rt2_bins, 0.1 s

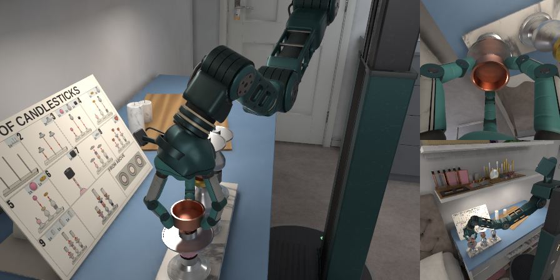R 260 589 910, -1 0 -100, -74 -68 0, 52, tips 0 -34 152, 30 17 152, -30 17 152. Base. Camera 112 1040 1285, 21 -87 -45, -97 -24 1

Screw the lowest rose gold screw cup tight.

0 128 128 128 128 128 93 190 128 126 129 131 130 129 125 130 129 128 128 128
